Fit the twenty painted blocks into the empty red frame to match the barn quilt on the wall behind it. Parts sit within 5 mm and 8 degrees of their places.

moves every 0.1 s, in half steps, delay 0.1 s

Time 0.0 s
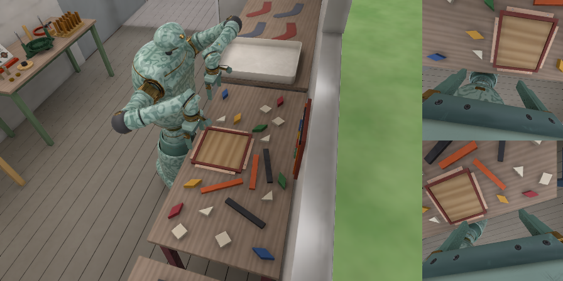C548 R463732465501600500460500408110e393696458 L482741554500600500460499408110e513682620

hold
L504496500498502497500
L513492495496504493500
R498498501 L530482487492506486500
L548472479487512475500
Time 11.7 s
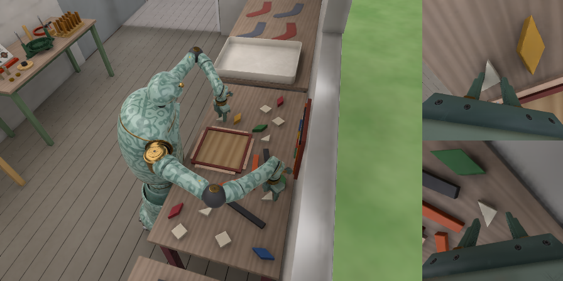C548 R544800430500600500560500420056e483737393 L490806571500600499556500417037e455728630

L501452478500514500500
L504458460500526500500
L507470440500540500500
L509484420500552500500
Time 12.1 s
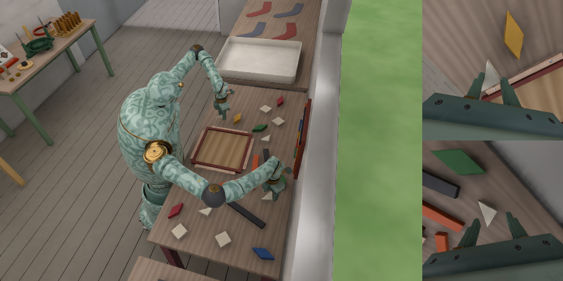C548 R544800430500600500560500420056e483737393 L491797564500600500543500410037e458723628

L509494406500560500500
L508500404498562501500
L509502409498558501500
L506508424497548499500
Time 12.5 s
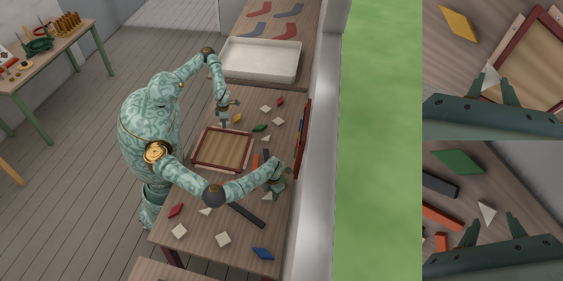C548 R544800430500600500560500420056e483737393 L493796544499600500500500400037e474720614

L505512441497538499500
L504512460499528498500
L503508473499518498500
L501504486500510500500
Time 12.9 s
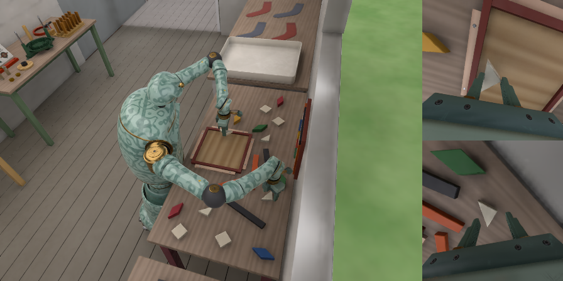C548 R544800430500600500561500420056e483737393 L494799533500600500474500404037e483722602

L500502493500504500500
hold
hold
hold
R498502504500496500500 L500506500
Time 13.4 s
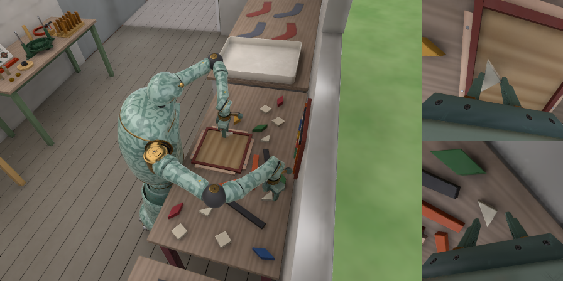C548 R544800430500600500561500420056e483737393 L494799531500600500471500404037e484723600

R498508508502494499500 L501514497
R498514508501494497500 L501518497
R498518504 L500518500
R498522501500498500500 L500518500
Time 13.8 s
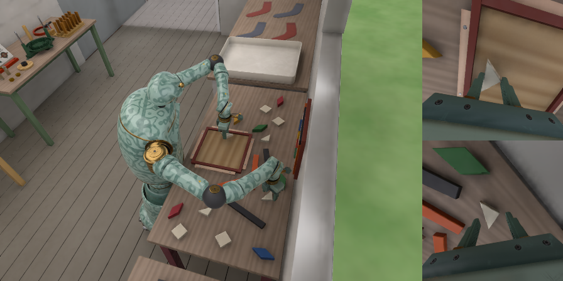C548 R544803432501600500564500423056e483738393 L494803531500600500471500404037e485725599

R498524501 L498518501
R498520501 L498512501
R500512500 L499506498
R500504500
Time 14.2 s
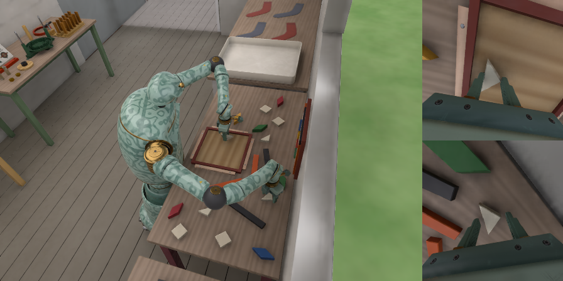C548 R544808432500600500564500423056e483741393 L494806531500600500471500404037e486727599

L498500501
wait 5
R498498501
hold
R497498499
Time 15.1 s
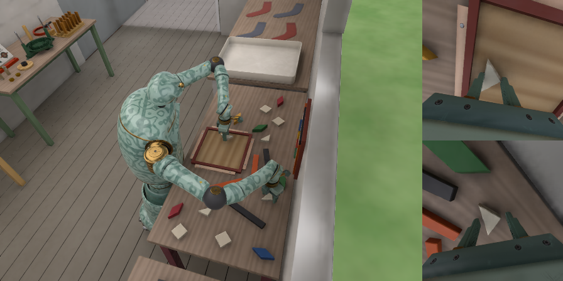C548 R544808432500600500564500423056e483741393 L494806531500600500471500404037e486727599

hold
hold
R500498500500500500475 L500500500500502500536
hold
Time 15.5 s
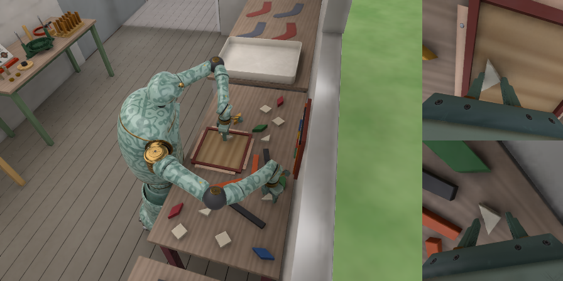C548 R544808432500600500564500423054e483741393 L494806531500600500471500404039e486727599

hold
hold
R498492501 L497492499
R498478501 L497478499
R496464505 L502466503
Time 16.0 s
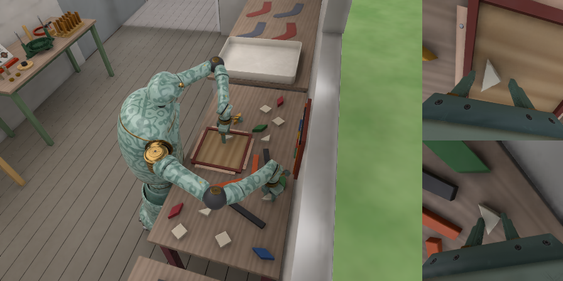C548 R544807432500600500564500423037e483740393 L494806531500600500470500405073e486727599

R488454512500498500500 L512462512499502498500
R476456526500494500500 L526470524500506500500
R463466543500492500500 L541486538500510500500
R448478561500488500500 L557498552500512500500
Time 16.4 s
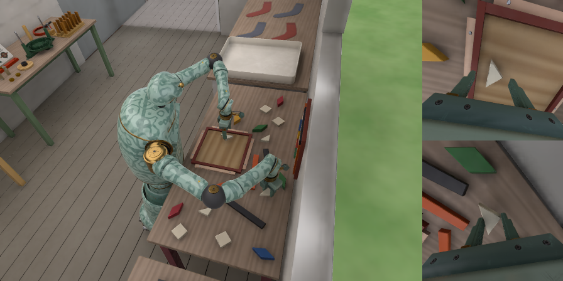C548 R540798436501600500566500425037e482735392 L498798534500600500467500406073e482723604

R434490576501486502500 L572500567500516500500
R426498588501484502500 L583500577500520500500
R421500594499482503500 L588500582500520500500
R417500596499482503500 L591500583502520499500
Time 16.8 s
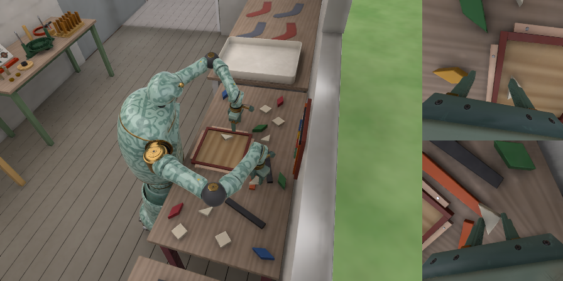C548 R526796453501600500574499433037e484733395 L515798549499600499455499411073e478728611

R417500596501482502500 L591500583502522499500
R417500596501482502500 L593500582501522497500
R417498596501482502500 L591500583501522497500
R418498597501480502500 L587498581502520499500
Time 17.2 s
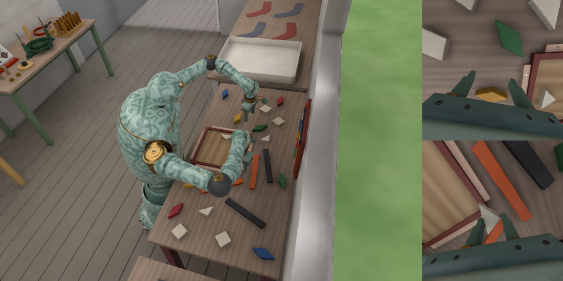C548 R510796472500600500582499442037e489731403 L533798565499600499443499418073e478732611

R418500597501480502500 L583498574502518499500
R419500595502482499500 L572500562501516497500
R419500595502482499500 L557498550501514497500
R421500594501482502500 L542498536501510497500
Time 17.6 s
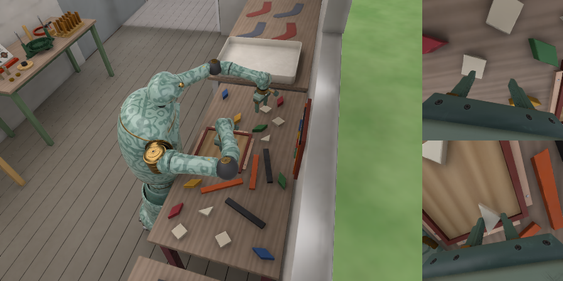C548 R490796495501600500590499456037e498728427 L553798583499600499431498428073e484737603

R427500585501484502500 L529504525501506497500
R437504574501486502500 L518506515
R450510560503490501500 L510502506503502498500
R461512544503492501500
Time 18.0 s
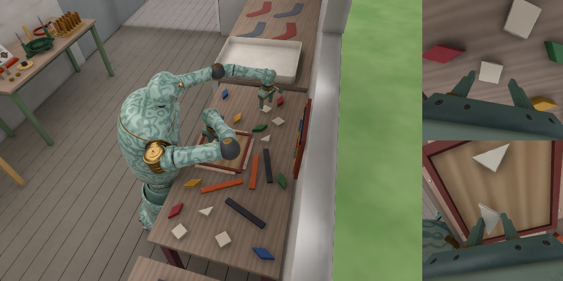C548 R477796511500600499594500466037e499727444 L558799588499600499428499431073e487739599

R473510530500494500500
R483506519500496500500
R492502510
R498500504
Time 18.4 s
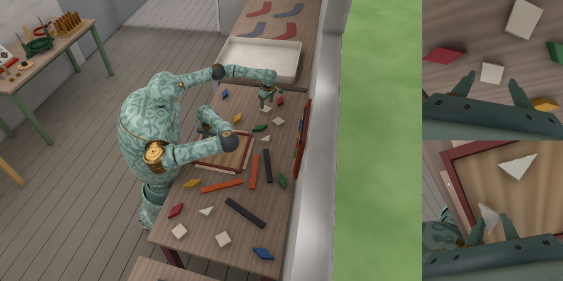C548 R471799518500600499595500470037e498728453 L559799588500600500427500431073e487739598

hold
hold
R498508501 L502514499
R499516503 L503528498499498498500
